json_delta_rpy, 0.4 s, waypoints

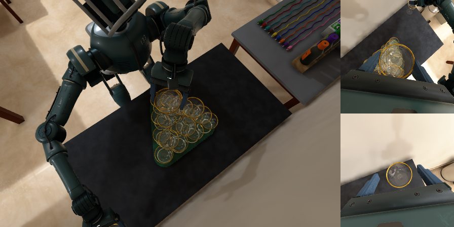R 689 -518 157, 69 -14 -71, -18 -98 1, 104. L 471 -65 476, 25 -35 -90, -81 -58 0, 87. Base. Camera 665 -207 1044, -26 21 -94, 61 79 1

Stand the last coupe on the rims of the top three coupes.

{"right": {"position": {"x": 0.0, "y": 0.3, "z": 0.2}, "rotation": {"roll": 0.0, "pitch": 0.1, "yaw": 0.0}}, "left": {"position": {"x": 34.9, "y": 6.6, "z": -37.2}, "rotation": {"roll": -0.1, "pitch": -0.2, "yaw": 4.1}, "grip": 0.75}, "base": {"forward": -0.2, "left": 0.0, "turn_left": 0.0}}
